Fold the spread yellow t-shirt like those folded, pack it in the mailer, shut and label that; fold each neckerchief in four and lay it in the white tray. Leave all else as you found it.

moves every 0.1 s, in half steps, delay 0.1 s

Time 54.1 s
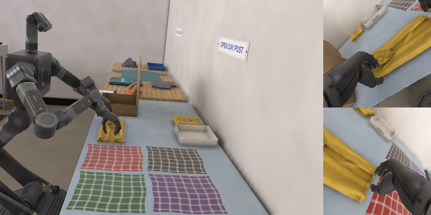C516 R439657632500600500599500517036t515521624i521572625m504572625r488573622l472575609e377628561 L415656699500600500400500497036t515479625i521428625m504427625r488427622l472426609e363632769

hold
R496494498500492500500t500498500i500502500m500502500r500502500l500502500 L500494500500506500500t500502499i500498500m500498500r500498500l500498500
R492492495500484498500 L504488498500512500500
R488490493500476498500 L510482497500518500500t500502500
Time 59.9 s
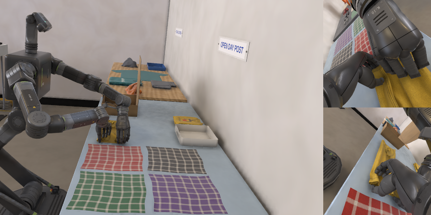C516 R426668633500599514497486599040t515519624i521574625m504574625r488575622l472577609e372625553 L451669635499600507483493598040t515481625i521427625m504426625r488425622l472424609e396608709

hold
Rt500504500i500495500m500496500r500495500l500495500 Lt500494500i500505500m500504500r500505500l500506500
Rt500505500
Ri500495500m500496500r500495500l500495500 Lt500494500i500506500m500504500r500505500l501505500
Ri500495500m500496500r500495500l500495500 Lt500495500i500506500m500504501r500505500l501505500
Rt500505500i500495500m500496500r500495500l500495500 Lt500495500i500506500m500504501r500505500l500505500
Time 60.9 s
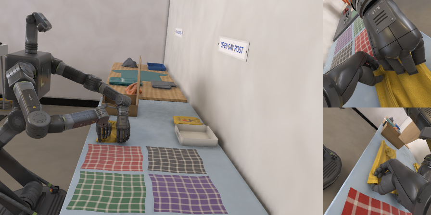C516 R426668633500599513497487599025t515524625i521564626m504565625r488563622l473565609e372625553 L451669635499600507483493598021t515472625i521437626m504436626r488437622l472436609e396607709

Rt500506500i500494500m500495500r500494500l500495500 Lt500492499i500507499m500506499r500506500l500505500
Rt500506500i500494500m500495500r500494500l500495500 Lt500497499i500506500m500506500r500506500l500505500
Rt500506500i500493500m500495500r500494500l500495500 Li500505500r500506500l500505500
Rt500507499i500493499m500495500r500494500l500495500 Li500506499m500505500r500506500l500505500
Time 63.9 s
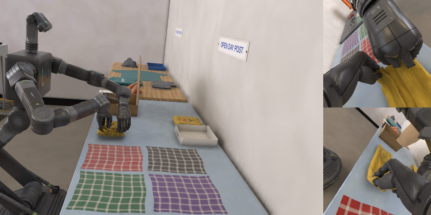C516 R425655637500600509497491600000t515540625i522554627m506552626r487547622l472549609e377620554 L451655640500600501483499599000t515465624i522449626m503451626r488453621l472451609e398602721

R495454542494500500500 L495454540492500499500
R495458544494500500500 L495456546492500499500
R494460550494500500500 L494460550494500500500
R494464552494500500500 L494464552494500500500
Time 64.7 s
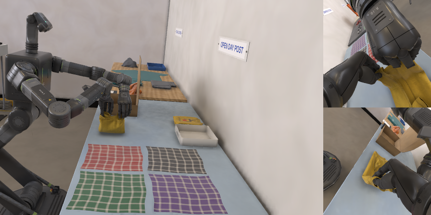C516 R424639655500600500497500600000t515540625i522554627m506552626r487547622l472549609e391615567 L449640657502600492483508598000t515465624i522449626m503451626r488453621l472451609e395599742

R491478564494500500500 L491480564494500500500
R493482564494500500500 L493482564494500500500
R493486566 L493486564494500500500
R493492564496502500500 L493492564494500500500
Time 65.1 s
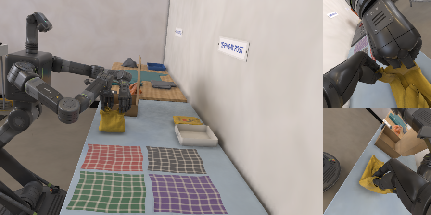C516 R422635667500600496497504600000t515540625i522554627m506552626r487547622l472549609e398613579 L448636669502599488483512598000t515465624i522449626m503451626r488453621l472451609e391598754

R492494560494500500500 L494494560494500500500
R495496538 L495496540
R497498516 L497498516498502500500
hold
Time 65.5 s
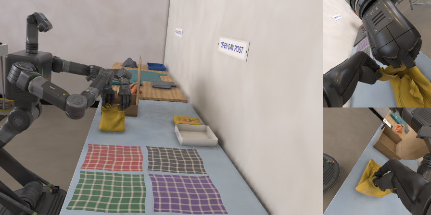C516 R421634679500600492497508600000t515540625i522554627m506552626r487547622l472549609e402612589 L447635681503599484483516597000t515465624i522449626m503451626r488453621l472451609e386600762

hold
hold
hold
hold
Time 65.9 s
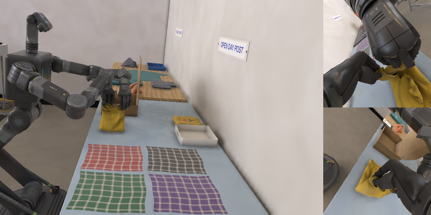C516 R421634678500600493497507600000t515540625i522554627m506552626r487547622l472549609e402612589 L447635681503599484484516597000t515465624i522449626m503451626r488453621l472451609e386601762

hold
hold
hold
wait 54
R496500524498500500500 L496498522498500500500e489498517
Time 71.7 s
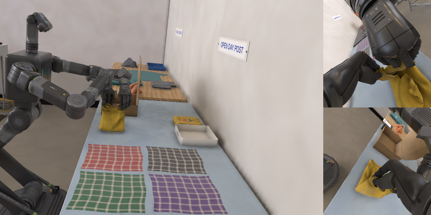C516 R421634679500600493497507600000t515540625i522554627m506552626r487547622l472549609e402612589 L447635681503599484484516597000t515465624i522449626m503451626r488453621l472451609e386601762

R492502548496500500500 L495502546496500500500e478502532
R491506564494500500500 L493506564494500500500
R491510562494502500500 L491512564492500499500
R494514556494502500500 L492514558492500497500
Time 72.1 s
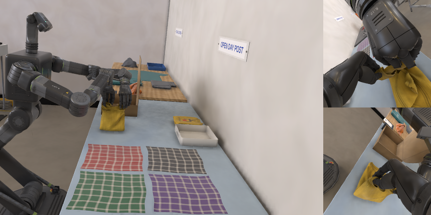C516 R420636688500599490497510599000t515540625i522554627m506552626r487547622l472549609e404611597 L446636690503598481484519597000t515465624i522449626m503451626r488453621l472451609e383601767

R494518552494500500500 L494518552494500498500
R494522548494500500500 L494520548494500500500
R495524546494500500500 L495526546496500500500
R495528542496500500500 L495528542494500500500
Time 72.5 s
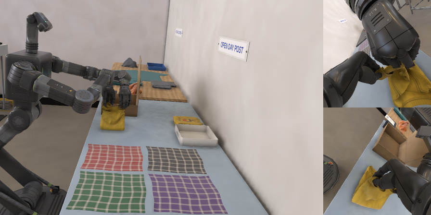C516 R419640698500599485497515599000t515540625i522554627m506552626r487547622l472549609e405611608 L445640700504597476484524596000t515465624i522449626m503451626r488453621l472451609e377605773

R495530540496500500500 L495530540494500500500
R495534534494500500500 L495534534494500500500
R496536530 L496536530494500500500e483514511
R494540526494500500500 L496540524494500500500
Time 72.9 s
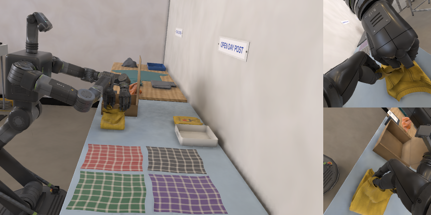C516 R418646706500598481497519598000t515540625i522554627m506552626r487547622l472549609e405611617 L444647708505596472484528595000t515465624i522449626m503451626r488453621l472451609e372609776

R497540520 L498540522494500498500
R497542516494500498500e494504522 L497542516494500498500
R497542510e499496516 L497542512
R498534506496500500500e501492510 L498534504496500500500
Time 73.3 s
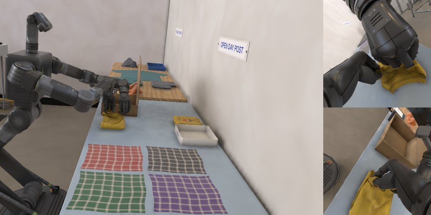C516 R418655710501597478497522597000t515540625i522554627m506552626r487547622l472549609e403614622 L444655712505595468484532593000t515464624i522449626m503451626r488453621l472451609e369613777

R498526500e502494506 L498526502
R498514500498500500500e502496504 L498514498498500500500
L498502498
hold
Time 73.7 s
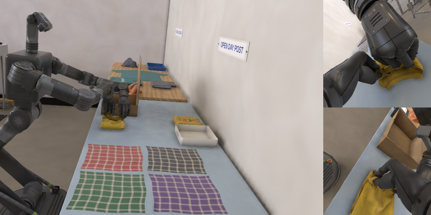C516 R418660711501597476497524597000t515540625i522554627m506552626r487547622l472549609e403612623 L444660713506594466484534593000t515464624i522449626m503451626r488453621l472451609e368616776

hold
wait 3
R496498496 L500496496
hold
hold
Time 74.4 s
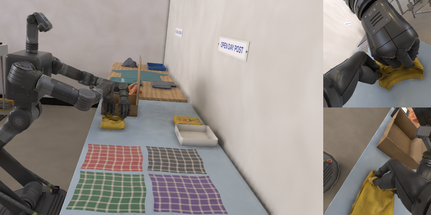C516 R418660711501597476497524597000t515540625i522554627m506552626r487547622l472549609e403612623 L444660712506594466484534593000t515464624i522449626m503451626r488453621l472451609e368616776

hold
Rt505540477 L498498498t505460480i496525487
R498498500t503530485i498482492m499493495r500505500l499504500e504488502 L498500500t503470487i497516492m502506495r499495501l499496501
R498500502t501507495i499498497m498505498r500513501l499512501e506482502 L498500502t501492496i499499498m501493498r499486501l499488501
Rt500490500i500510499m498512500r500515500l500518501e506482504 L498500502t499508500i498486500m501486499r500483500l500481501
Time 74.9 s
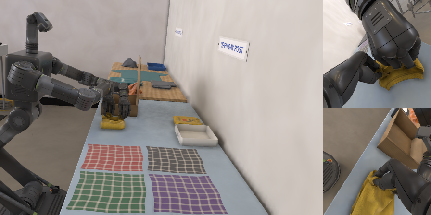C516 R418660711501597476497524597000t515541624i521555627m505553626r487550622l472551609e404612623 L444660713506594466484534593000t516463624i525449626m504448626r487450622l471448610e368616776

R498500502t500486500i501513500m499513500r501510500l501513500 L498500502t499511500i497486499m500487499r501489499l501485500
Rt501485501i500511499r500508500e504486504 Lt499513501i497486499m500488500r501492499l501493499
Rt500494500i500503499m500503500l501502499 Lt500506501i499495500m500495500r500496500l501498499
Rt500499500 Lt500501500m500499500
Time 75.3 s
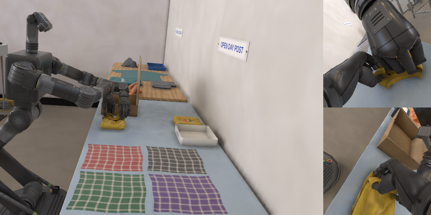C516 R418661711501597476497524597024t515527624i521567625m504566625r488565622l472567610e405609624 L444661713506594466484534593027t515474624i521432625m504432625r488434621l472432610e368616776

Rt500502500
Lt500499500i500501500m500501500
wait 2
R498490500502500500500 L498494504
R498482500506500500500 L497492510502500500500
R498474500508500501500 L497488516504500500500
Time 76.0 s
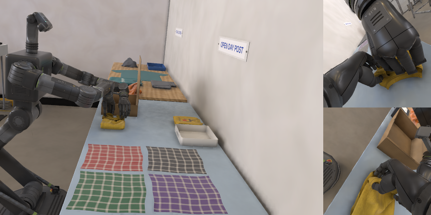C516 R418660711501597476497524597022t515529624i521566625m504566625r487566622l473567609e405608623 L444661713505594466484534593026t515474624i521433625m504433625r487433622l473431610e368616776

R498470498510500499500 L497484518506500500500
R500466496510502499500 L497482520506498500500
R498466494512502499500 L496480522506496500500
R499468492512504501500 L495480520506494500500
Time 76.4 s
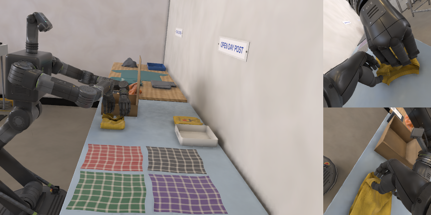C516 R418655712501598482498518598022t515529624i521566625m504566625r487566622l473567609e406607620 L443658717505595469484531594026t515474624i521433625m504433625r487433622l473431610e367614778

R499468488512504501500 L495476520508494501500
R499470484512504501500 L495476518508494503500
R499470480512504499500 L495474518508492503500
R500472476512506499500 L495472518508492501500
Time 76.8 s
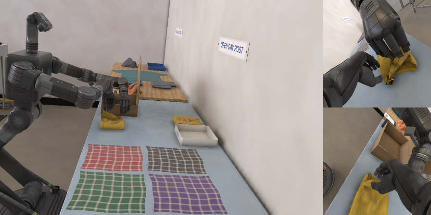C516 R418649710500600490500510600022t515529624i521566625m504566625r487566622l473567609e406607615 L443654722506596474479526594026t515474624i521433625m504433625r487433622l473431610e365611781

R500472474512506499500 L493470516508492501500
R500478476510504501500 L495474514
R499484482508502501500 L495482508504496502500
L498490504
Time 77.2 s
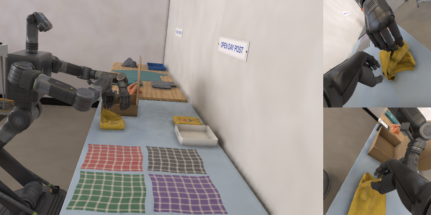C516 R418644706500600498504502600022t515529624i521566625m504566625r487566622l473567609e406608607 L442649725506598479474522594026t515474624i521433625m504433625r487433622l473431610e363607784

L498494502
hold
hold
hold
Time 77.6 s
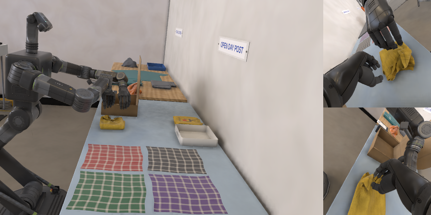C516 R418643705500600500504500600022t515529624i521566625m504566625r487566622l473567609e406608605 L441649726505598480473521594026t515474624i521433625m504433625r487433622l473431610e363607785

hold
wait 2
R505498484502498500500t500497501i500502501m500502500r500502500l500503500 L492492499500496498500t500502500i500498500m500498500r500497500l500497500
R512498471504498500500t500491501i500508501m500508500r500508500l500509500 L486484501500490498500
R521502455508496501500t500488500i500511500m500511500r500511500l500512500e495504456 L478476502500484500500
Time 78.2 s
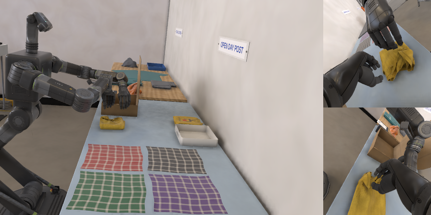C516 R419643705500600500503500600023t515528624i521567625m504566625r487567622l473568609e406608605 L441648726506598480473521594027t515474624i521432625m504432625r487432622l473430610e363606785

R526504448508494499500e492508449 L474470502500480500500e466478530
R528508444510492499500e488512449 L472466504500480500500e464474529
R526510448510492501500t500499500 L471462506500478500500
R524514452510494501500 L469464506500478500500
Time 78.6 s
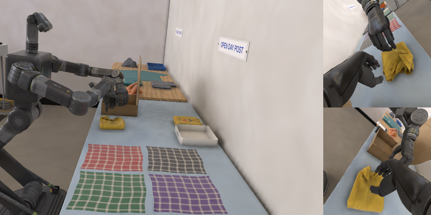C516 R424644696500600506500494600045t515516624i521577625m504577625r487578622l473580609e404610595 L437643727509598481461521590030t515476624i521431625m504431625r487430622l473428610e356603790

R521514457508494501500 L468464504500478500500
R521516461508494499500 L468462504498478500500
R521516465508494499500 L467460506498476500500
R520522467508494501500 L463458507498472498500
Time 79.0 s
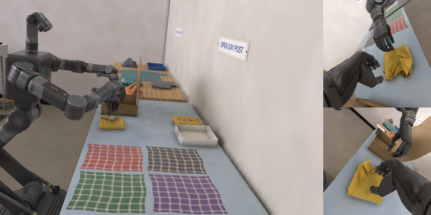C516 R429647688499599512495488599046t515516625i521577625m504577625r487578622l473580609e401613588 L431636728511598482448521583030t515476624i521431625m504431625r487430622l473428610e348598795

R518526469508496501500 L460454505498468498500
R516532473508496501500 L460454503498466498500
R514534477506496500500 L462454501496466498500
R509538485506498500500 L466458499496468498500
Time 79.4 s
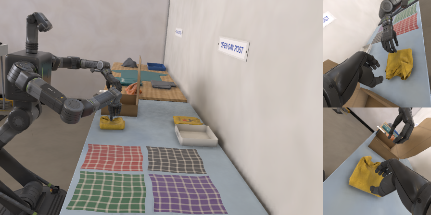C516 R433653682499598518492482598046t515516625i521577625m504577625r487578622l473580609e398618584 L424628730516597484432523570030t515476624i521431625m504431625r487430622l473428610e337592799

R503542490504498500500 L472460500498472498500
R500546494 L478466498498476500500
R500546498 L482470497498480500500
R498542498 L488478495498484500500
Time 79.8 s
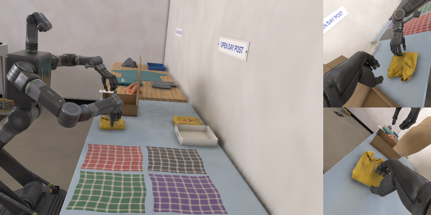C516 R434661680498598520490479597046t515516625i521577625m504577625r487578622l473580609e396622584 L418620730521597486420525554030t515476624i521431625m504431625r487430622l473428610e331589801

R498530498 L492484495500490498500
R498516498
L498496498500498500500
R498504498
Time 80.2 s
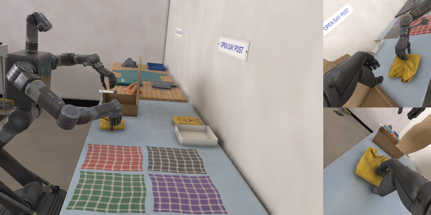C516 R434668680498598520490479597046t515516624i521577625m504577625r487578622l473580609e395625585 L417617730523596487416526548030t515476624i521431625m504431625r487430622l473428610e330588801

L500498498
hold
Rt500505500i500495500m500495500r500494499l500495500
hold
R498504498t500505500i500495500m500495500r500494500l500495500
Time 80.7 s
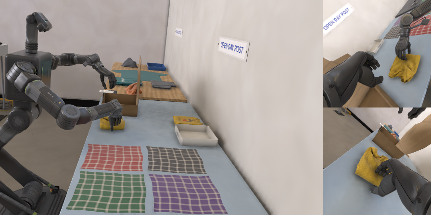C516 R434668680498598520490480597044t515517624i521576625m504576625r487576622l472579609e395625586 L417617730523597487416526547030t515476624i521431625m504431625r487430622l473428610e330588801

Rt500505500i500495500m500495500r500495500l500495500
Ri500495500m500495500r500495500l500495500
Rt500504500i500495500m500494500r500495500l500495500
Rt500505500i500495500m500494500r500495500l500495500
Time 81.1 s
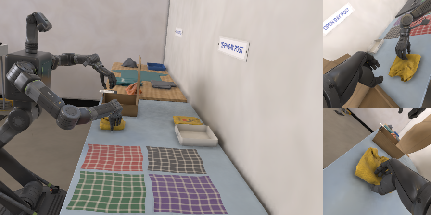C516 R434668680498598520490480597032t515523625i521570625m504569626r487569622l472571609e395625585 L417617730523597487416526547030t515476624i521431625m504431625r487430622l473428610e330588801

Rt500505500i500495500m500494500r500495500l500495500
Rt500505500i500494500m500494500r500495500l500495500
Rt500505500i500494500m500494500r500495500l500495500
Rt500505500i500493500m500494500r500494500l500495500
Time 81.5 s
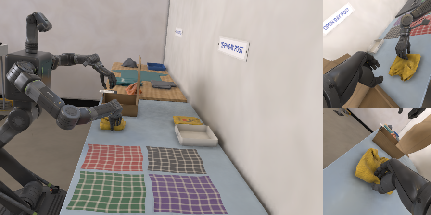C516 R434668680498598521490479597022t515527625i521566626m504563626r487563622l472565609e394625586 L417617730523597487416526547030t515476624i521431625m504431625r487430622l473428610e330588801

Rt500505499i500493499m500493499r500494500l500494500
Rt500506500i500492499m500493499r500494500l500494500
Ri500492499m500493499r500494500l500494500
Rt500506500m500494500r500494499l501494500
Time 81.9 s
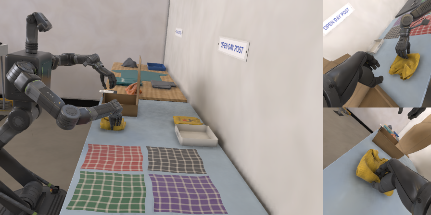C516 R434668680498598521490479597011t515532625i521559626m504556626r487557622l472558609e394625586 L417617730523597487416526547030t515476624i521431625m504431625r487430622l473428610e330588801

Rt500508499i500493499m500493499r501493499l501494500
Rt500504499i500493499m500493499r501494499l500495500
Ri500493499m500498499
Rt501520493i499490496m501494496r500497500
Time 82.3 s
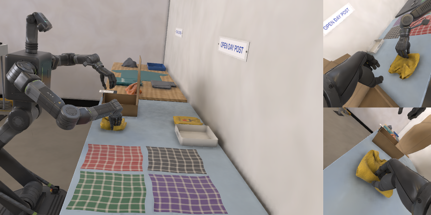C516 R434668680498598521490479597005t515533626i522555626m503551627r488550622l472550610e394625585 L417617730523597487416526547030t515476624i521431625m504431625r487430622l473428610e330588801

Rt503536485i498484492m501490494
Rt506545477i497478488m501487493
hold
hold
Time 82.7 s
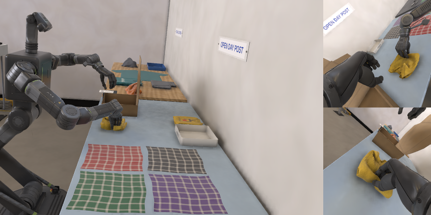C516 R434668680498598521490479597001t515537625i521554626m505551626r487548622l472549609e394625585 L417617730523597487416526547030t515476624i521431625m504431625r487430622l473428610e330588801

hold
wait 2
R498494498 L498496502
R498482500 L500494506
R498468504e510480497 L499490512
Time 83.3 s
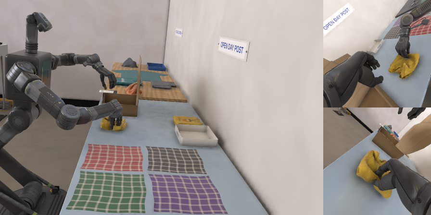C516 R435667680498598521490479597001t517537625i523554626m509552627r487547622l472549609e395625585 L417617730523597487416526547030t515476624i521431625m504431625r487430622l473428610e329588801

R500456506 L497488514
R499450508 L495488516
R499448510 L497488518
R499450514 L497490518502498500500
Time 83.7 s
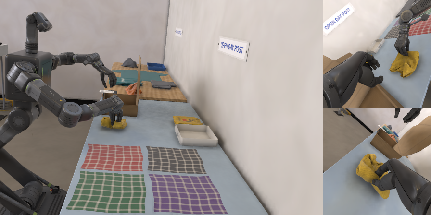C516 R435660682498598520490480597001t517537625i523554626m509552627r487547622l472549609e397621585 L417616733523597487416526547030t515476624i521431625m504431625r487430622l473428610e327587802

R501452514498500500500 L497490520502496500500
R501454516496500500500 L497492518500494500500
R501452518496500500500 L497490520500494500500
R498454522496500500500 L497492520500494500500
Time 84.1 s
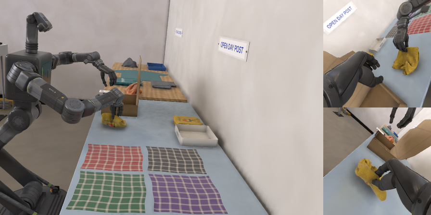C516 R435651685498598519490481598001t517537625i523554626m509552627r488547622l472549609e400617588 L416614737523597488415526545030t515476624i521431625m504431625r487430622l473428610e324586802

R500454522496500500500 L496492522500494500500
R500454524496500500500 L497492520500494500500
R500458524496500500500 L497492520500494500500
R500466522496500498500 L497494516
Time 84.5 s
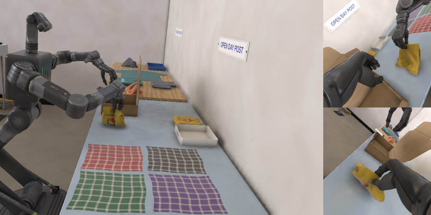C516 R435642689498599516490484598001t517537625i523554626m509552627r488547622l472549609e403612592 L416613742523597488413526542030t515476624i521431625m504431625r487430622l473428610e321584802

R501474514 L497496512
R500486506498500500500
L498498500500498500500
hold
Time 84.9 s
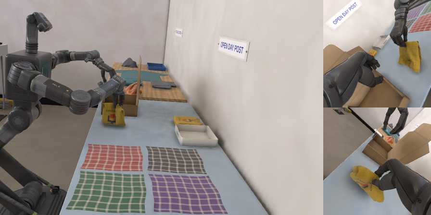C516 R435637693499599514490486599001t517537625i523554626m509552627r488547622l472549609e405608596 L416612745523597489412526540030t515476624i521431625m504431625r487430622l473428610e319584802

hold
R498498498
hold
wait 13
R500484498
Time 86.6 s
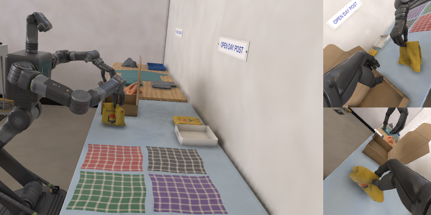C516 R435637693499599514490486599001t517537625i523554626m509552627r488547622l472549609e405608596 L416612745523597489412526539030t515476624i521431625m504431625r487430622l473428610e319584802

R502470498498500500500e508476505
R506452500496500500500e511464509
R506444500e513460513
R506438500496500500500
